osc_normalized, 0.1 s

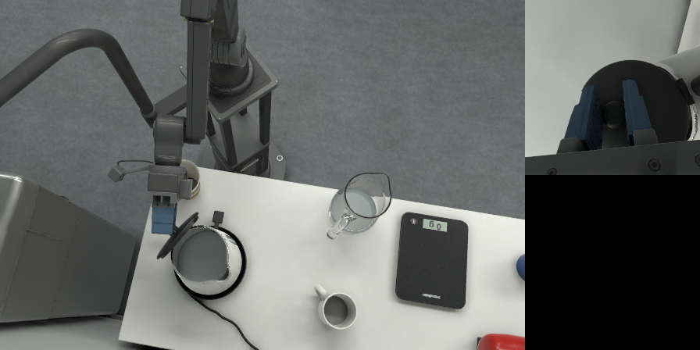R 287 -330 294, 73 -61 -32, -30 14 -94, 23. Camera 511 -259 1140, -22 16 -96, 58 81 0

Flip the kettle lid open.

[-0.014, -0.002, -0.001, 0.007, -0.030, -0.023, 0.73]
